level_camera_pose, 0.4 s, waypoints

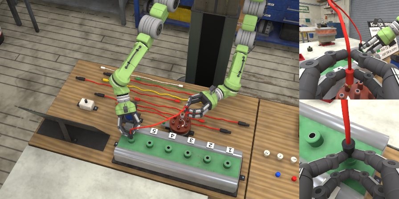R -119 1325 828, 17 69 -70, -98 2 -22, 4, tips 17 -8 141, 18 12 144, -18 5 144, -18 -4 144. L 149 1255 902, -84 0 -54, -54 0 84, 2, tips 18 9 146, 18 -9 145, -18 -11 146, -18 14 146. Base. Camera 2252, -2 79 61, 100 2 0
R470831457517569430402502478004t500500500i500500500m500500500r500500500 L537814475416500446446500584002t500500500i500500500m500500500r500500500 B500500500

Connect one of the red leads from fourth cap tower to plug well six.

R471832457517570430402502478000t501525485i500457468m500460466r500540465 L537814475416500446446500584000t500479488i500530482m500532481r500468482
